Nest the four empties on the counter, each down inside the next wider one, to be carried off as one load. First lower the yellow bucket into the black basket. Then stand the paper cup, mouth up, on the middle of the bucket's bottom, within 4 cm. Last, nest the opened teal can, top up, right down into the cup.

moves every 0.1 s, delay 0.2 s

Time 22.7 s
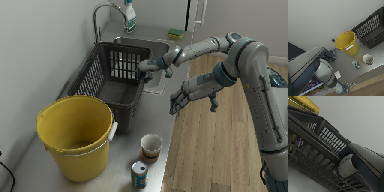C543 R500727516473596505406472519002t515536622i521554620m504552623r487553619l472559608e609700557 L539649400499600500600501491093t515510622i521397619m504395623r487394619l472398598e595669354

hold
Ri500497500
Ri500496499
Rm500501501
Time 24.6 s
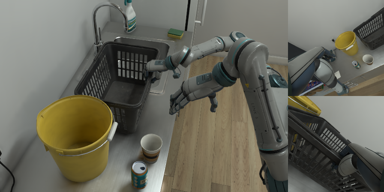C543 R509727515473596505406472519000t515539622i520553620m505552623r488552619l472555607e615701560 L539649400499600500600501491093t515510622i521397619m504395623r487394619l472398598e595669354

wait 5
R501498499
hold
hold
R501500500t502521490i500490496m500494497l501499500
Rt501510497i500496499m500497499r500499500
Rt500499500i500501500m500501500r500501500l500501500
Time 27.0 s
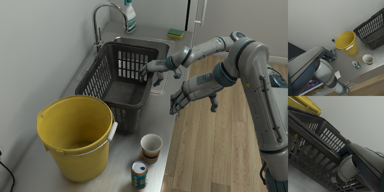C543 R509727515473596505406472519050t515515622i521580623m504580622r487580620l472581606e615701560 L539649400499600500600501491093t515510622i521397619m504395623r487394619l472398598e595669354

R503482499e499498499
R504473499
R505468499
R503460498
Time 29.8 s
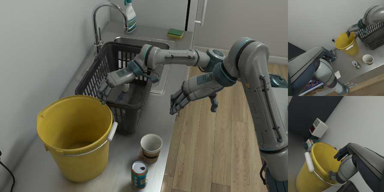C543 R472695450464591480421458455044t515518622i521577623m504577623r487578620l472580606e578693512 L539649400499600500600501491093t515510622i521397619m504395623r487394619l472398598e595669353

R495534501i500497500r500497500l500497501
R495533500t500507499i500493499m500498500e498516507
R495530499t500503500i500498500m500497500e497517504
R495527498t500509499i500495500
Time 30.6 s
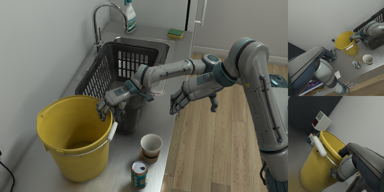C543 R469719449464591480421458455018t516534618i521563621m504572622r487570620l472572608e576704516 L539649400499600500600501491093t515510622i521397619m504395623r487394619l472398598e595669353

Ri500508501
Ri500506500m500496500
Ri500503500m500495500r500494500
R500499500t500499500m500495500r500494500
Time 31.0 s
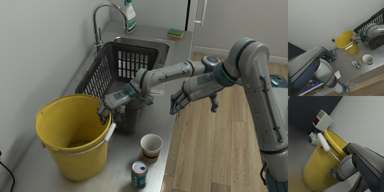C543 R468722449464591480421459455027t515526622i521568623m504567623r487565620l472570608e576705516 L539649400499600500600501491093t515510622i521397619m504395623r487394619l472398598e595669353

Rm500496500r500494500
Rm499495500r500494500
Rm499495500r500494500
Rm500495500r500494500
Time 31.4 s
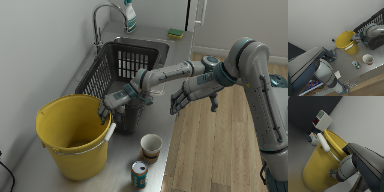C543 R468722449464591480421459455026t515524622i521570623m504561623r487558620l472569608e576705516 L539649400499600500600501491093t515510622i521397619m504395623r487394619l472398598e595669353

Rm500495500
Rm500495500
Rm500495500
Rt500508498i500493499m500499499r500503500l500498500
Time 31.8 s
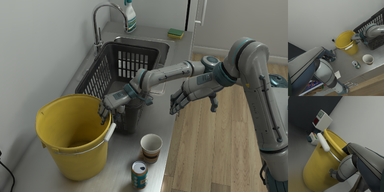C543 R468722449464591480421459455023t515524622i521570623m504555623r487552620l472569608e576705516 L539649400499600500600501491093t515510622i521397619m504395623r487394619l472398598e595669353

Rt501517495i500488498m500498498
Rt503526491i500484497m501495497l500497500
Rt503525490i500486496m501493497
Rm501492496r500499500l501497500
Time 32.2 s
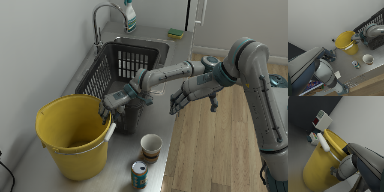C543 R468722449464591480421459455007t516534620i521559622m504553622r487555620l472568608e576705516 L539649400499600500600501491093t515510622i521397619m504395623r487394619l472398598e595669353

Ri500493498m500491496
Rt502522490r500498500
Rt502523490m501490496l500499500
Ri499493498
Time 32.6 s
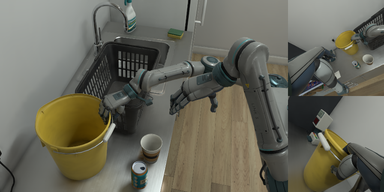C543 R468722449464591480421459455005t516535620i521556621m504552622r487554620l473566608e576705515 L539649400499600500600501491093t515510622i521397619m504395623r487394619l472398598e595669353

hold
hold
hold
hold
R501498500
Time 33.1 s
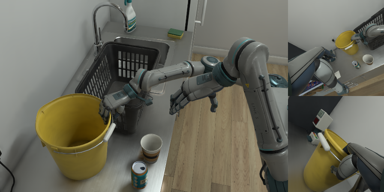C543 R468722449465591480421459455005t516534621i520556621m506552623r487553620l473565608e576705515 L539649400499600500600501491093t515510622i521397619m504395623r487394619l472398598e595669353

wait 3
R500496500 L501497500
R500489500e500493501 L501491500e500491501
R501481500e500485502 L501483500e500483500
R501475501e501479502 L501477500e500478501
R501474501t502525489m499492496r500498500l500499500e501478502 L502475500e501477502
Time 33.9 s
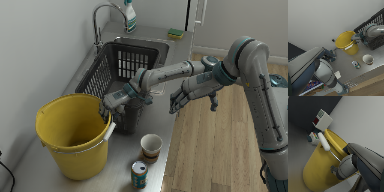C543 R468719449465591480421460455004t516534621i520556621m506550622r487553620l473565608e576701515 L539646400500600500600500491093t515510622i521397619m504395623r487394619l472398598e596665354

R501477500e501480502 L502479500e500479500
R500483500499500502500e501484504 L501486500e499485496
Rt501522489l501498500
hold
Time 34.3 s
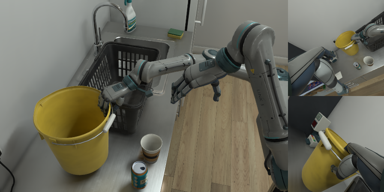C543 R468710449465591480421460455000t517537620i520554621m504550622r487551620l473565608e576693515 L539637400499600500600501491093t515510622i521397619m504395623r487394619l472398598e596656354

L500500500
R501497500499500502500
hold
R502495500
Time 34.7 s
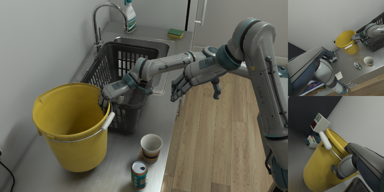C543 R468709449465591480421459455000t517537620i520554621m504549622r487551620l473563608e576692516 L539636400499600500600501491093t515510622i521397619m504395623r487394619l472398598e595656353

R503487499
R506477499t500522490l499499500
R509465498500500502500
R512456497e503481498
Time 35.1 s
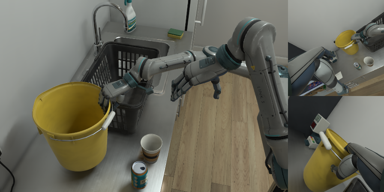C543 R468707449464591479421459455000t517537620i520554621m504549622r487551620l473563608e576691516 L539636400499600500600501491093t515510622i521397619m504395623r487394619l472398598e595656353

R514448496e503480495
R515446496500500502500e503478493
R515445498e505475492
R516446502e506476492
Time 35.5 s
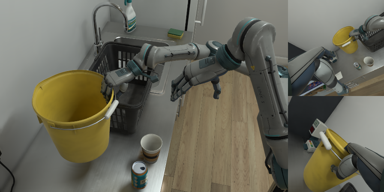C543 R473687447464591480421459455000t517537620i520554621m504549622r487551620l472562608e578681514 L539636400499600500600501491093t515510622i521397619m504395623r487394619l472398598e595656354

R517448509500499502500e507479496
R518451519500498502500e508481502
R519458530500498502500t499522490l501499500e509485512
R519467540500498502500e509491522
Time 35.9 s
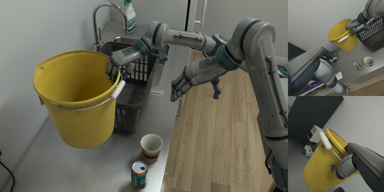C543 R480664450463591480422458454000t517537620i520554621m504549622r487551620l472562608e581672512 L539636399499600500600501491093t515510622i521397619m504395623r487394619l472398598e596656354

R517479548499497501500
R516487552499497501500
R514494554500497501500
R514497555500497501500t499522489i500496499l500498500e511510531
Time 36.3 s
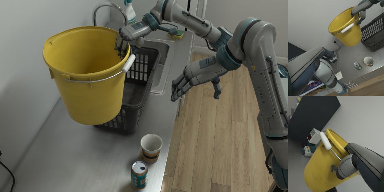C543 R487652467464591479423458451000t516537620i520554621m504549622r487551620l473562608e586670523 L539636400499600500600501491093t515510622i521397619m504395623r487394619l472398598e595656354

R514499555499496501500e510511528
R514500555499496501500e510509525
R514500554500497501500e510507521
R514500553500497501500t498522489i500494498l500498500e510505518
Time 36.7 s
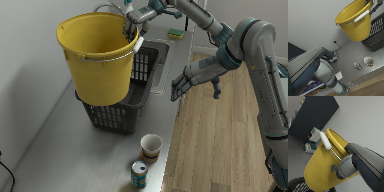C543 R493651491465591477426458447000t516537620i520555621m504549622r487551620l473561608e591674535 L539636400499600500600501491093t515510622i521397619m504395623r487394619l472398598e595656353

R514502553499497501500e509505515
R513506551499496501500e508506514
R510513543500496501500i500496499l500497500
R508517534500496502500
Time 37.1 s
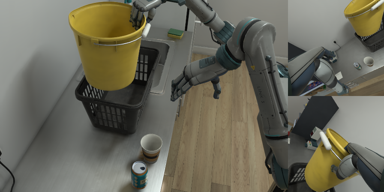C543 R498652512466591476428458445000t516537620i520554621m504549622r487551620l472560608e594676541 L539636400499600500600501491093t515510622i521397619m504395623r487394619l472398598e595656354

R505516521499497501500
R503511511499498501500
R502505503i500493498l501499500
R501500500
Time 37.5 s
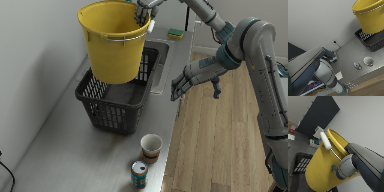C543 R501660527467591474431458440000t516537620i521556621m504549622r487551620l472558608e598680547 L539636400499600500600501491093t515510622i521397619m504395623r487394619l472398598e595656353

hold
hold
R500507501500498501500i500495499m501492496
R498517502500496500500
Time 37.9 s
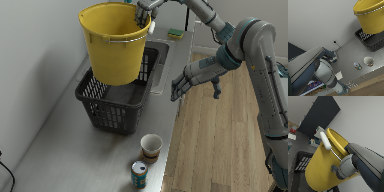C543 R501661528467591474432458440000t516537620i521554621m504549622r487551620l472558608e598681547 L539636400499600500600501491093t515510622i521397619m504395623r487394619l472398598e595656353

R497530503500494499500
R496539504501493499500e498521505
R497547504501494500500
R498550503500496500500
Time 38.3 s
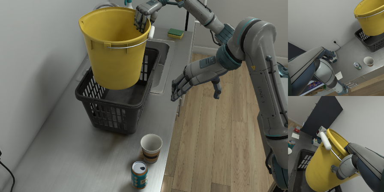C543 R501671529471592473435460435000t516536620i521555621m502548622r487551620l473558608e597687548 L539636400499600500600501491093t515510622i521397619m504395623r487394619l472398598e595656354

R500551501
R501549500e513528514
R501542500
R500534500
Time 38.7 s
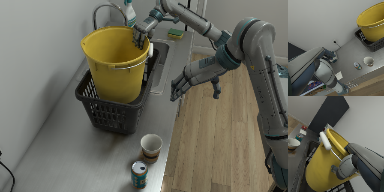C543 R500694529474593473438463431000t516536620i521555621m502548622r487551620l473558608e602698554 L539636400499600500600501491093t515510622i521397619m504395623r487394619l472398598e596656354

R500524500
R501519500
R501516500
R501515500t498523490i499496499m503491495l499499500
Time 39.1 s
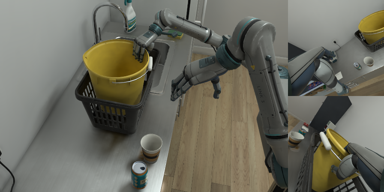C543 R500709530474593473438462431000t516536620i521555621m502548622r487551620l473558608e605704557 L539636400499600500600501491093t515510622i521397619m504395623r487394619l472398598e596657354

R500514500
R500512500
R501506500
hold
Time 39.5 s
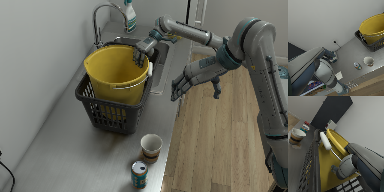C543 R500716530474593473438462431000t515536620i521555621m502548622r487551620l472557608e607706558 L539636400499600500600501491093t515510622i521397619m504395623r487394619l472398598e596657354

Ri500495498l501498500
hold
hold
R501501500t497522489i500497499m503490494
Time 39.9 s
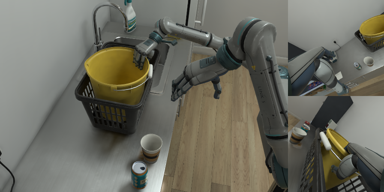C543 R500717529474592473438462431000t515537620i521554621m502548622r487551620l472557608e607706558 L539636400499600500600501491093t515510622i521397619m504395623r487394619l472398598e596657354

R502503500
hold
hold
R500500499500500501500
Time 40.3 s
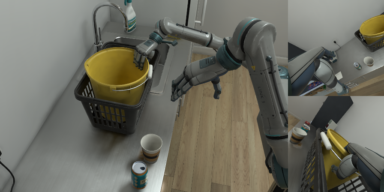C543 R500718529473592472438462431000t515537620i521554621m503549622r487551620l472557607e608707558 L539636400499600500600501491093t515510622i521397619m504395623r487394619l472398598e596657354

hold
R500501499501500500500t497516493i500497499m502492495l500499500
R500500500t499506498i500499500m501497499l500499500
R500499500t500499500i500501500m499501500r500501500l500501500
R500498500t500497500i500503500m498503500r500504500l501503500
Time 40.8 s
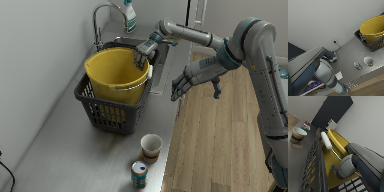C543 R501718529474593473438463431000t515538620i521555621m504549622r487551620l472556607e608707558 L539636400499600500600501491093t515510622i521397619m504395623r487394619l472398598e596657354

R500498500t499495500i500506501m499505500r500506500l500505500
R500498500t499483500i500518501m499523500r500521500l499519500
R500498500t499478500i500528500m500526501r500524500l499517500
Rt500486501i500519500m501520500r500518500l500513499
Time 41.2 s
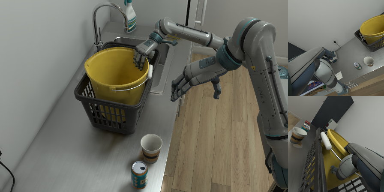C543 R500717529474593473438463431009t516533620i521560622m503554622r487556620l472560608e608706558 L539636400499600500600501491093t515510622i521397619m504395623r487394619l472398598e596657354

R500500500t500495501i500505500m502509500r500509499l501509499
Rt500501501i500496500
hold
hold
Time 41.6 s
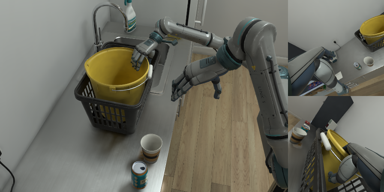C543 R500717529474593473438462431048t515516622i521581623m503577623r487578620l472578607e608706558 L539636400499600500600501491093t515510622i521397619m504395623r487394619l472398598e596657354

hold
R500501500
hold
R500501500
hold
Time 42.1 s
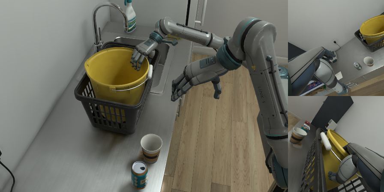C543 R500717529474593473438462431046t515517622i521578623m504578623r487578619l472580607e608706558 L539636400499600500600501491093t515510622i521397619m504395623r487394619l472398598e596657354

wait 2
R501491501 L505500496500500501500
R503481502 L512500492500500503500
R505471502 L519500487501500505500
R507464502500501499500 L524499484501500506500
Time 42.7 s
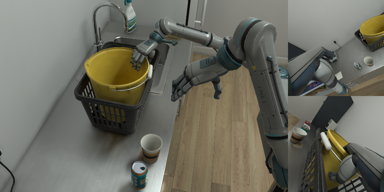C543 R501716530474593473438462431046t515517622i521578623m504578623r487578619l472580607e608706558 L540636399499600500600501491093t515510622i521397619m504395623r487394619l472398598e596657354

R507457502501502497500 L525499483501500506500
R506454499502503495500t500494500i500506500m500506500r500506500l500505499e489479491 L523500485500500505500
R505460484503504494500t500482500i500517499m500518500r501515500l500511496e488482490 L517500489500500503500
R504469467503504493500t500476500i500525496m500525500r501524501l499521492e492482491 L511500492500500502500
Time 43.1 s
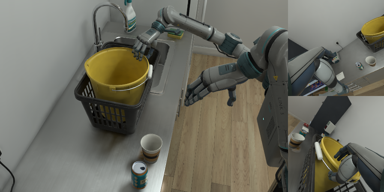C543 R503701531475593474436464432046t515517622i521578623m504578623r487578619l472580607e606699557 L549636393490599501599510491093t515510622i521397619m504395623r487394619l472398598e601661345

R503483455503504494500t500479500i500519496m500521500e493487493 L505500496
R502494448503504494500
R502500446503504494500r500505499l500503498
R502500445502504495500
